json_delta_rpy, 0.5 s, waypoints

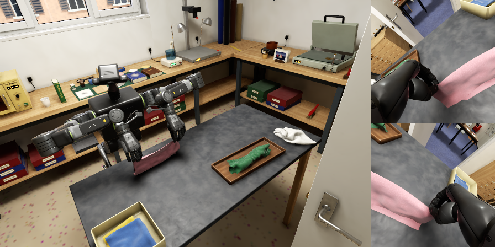R 475 -81 124, -7 4 -100, 100 0 -7, 0, tips 15 49 120, 18 56 125, 4 55 124, -12 51 122, -27 53 109. L 475 133 124, -6 -4 -100, -100 0 6, 0, tips 15 -44 122, 21 -55 125, 4 -54 123, -13 -50 122, -28 -52 109. Base. Camera 1300 -329 823, -70 46 -54, 59 81 -8

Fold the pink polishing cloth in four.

{"right": {"position": {"x": 33.8, "y": 0.4, "z": -24.5}, "rotation": {"roll": 0.0, "pitch": 6.7, "yaw": 0.1}, "thumb": {"thumb_x": 4.9, "thumb_y": 20.7, "thumb_z": -11.9}, "index": {"index_x": 1.3, "index_y": -17.0, "index_z": -7.6}, "middle": {"middle_x": 0.6, "middle_y": -6.0, "middle_z": -3.0}, "ring": {"ring_x": 0.0, "ring_y": 0.6, "ring_z": 0.0}, "little": {"little_x": -0.1, "little_y": -0.1, "little_z": 0.0}}, "left": {"position": {"x": 33.6, "y": 0.5, "z": -24.5}, "rotation": {"roll": 0.1, "pitch": 6.5, "yaw": 0.0}, "thumb": {"thumb_x": 4.2, "thumb_y": -27.5, "thumb_z": -15.1}, "index": {"index_x": -1.5, "index_y": 18.5, "index_z": -8.3}, "middle": {"middle_x": 0.5, "middle_y": 5.9, "middle_z": -2.9}, "ring": {"ring_x": 0.0, "ring_y": -0.4, "ring_z": 0.0}, "little": {"little_x": 0.1, "little_y": -0.6, "little_z": 0.0}}, "base": {"forward": 0.0, "left": -0.3, "turn_left": 0.0}}
